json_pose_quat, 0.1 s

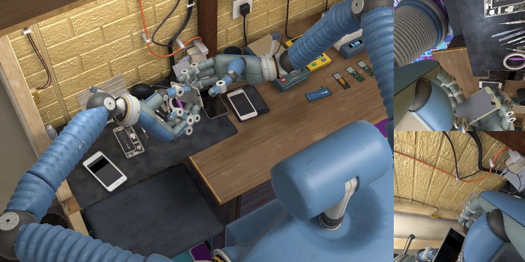R 708 -87 267, -23 97 9, 89 25 -39, 123, tips 27 1 198, 37 149 200, 7 149 200, -22 150 194. L 662 -20 283, 23 -97 -9, 47 3 88, 39, tips 26 -42 198, 42 -106 199, 12 -109 200, -19 -68 91. Camera -304 470 1626, 51 -28 -81, -50 -87 -2
{"right": {"position": [0.708, -0.087, 0.267], "rotation": [0.660, -0.516, -0.435, -0.331], "gripper": 0.123, "thumb": [0.027, 0.001, 0.198], "index": [0.037, 0.149, 0.200], "middle": [0.007, 0.149, 0.200], "ring": [-0.022, 0.150, 0.194]}, "left": {"position": [0.662, -0.020, 0.283], "rotation": [0.670, 0.691, 0.259, -0.083], "gripper": 0.039, "thumb": [0.026, -0.042, 0.198], "index": [0.042, -0.106, 0.199], "middle": [0.012, -0.109, 0.200], "ring": [-0.019, -0.068, 0.091]}}

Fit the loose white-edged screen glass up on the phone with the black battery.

{"right": {"position": [0.707, -0.085, 0.267], "thumb": [0.027, 0.000, 0.198]}, "left": {"position": [0.661, -0.020, 0.284], "gripper": 0.024, "thumb": [0.027, -0.051, 0.196], "index": [0.041, -0.103, 0.199], "middle": [0.011, -0.103, 0.198]}}
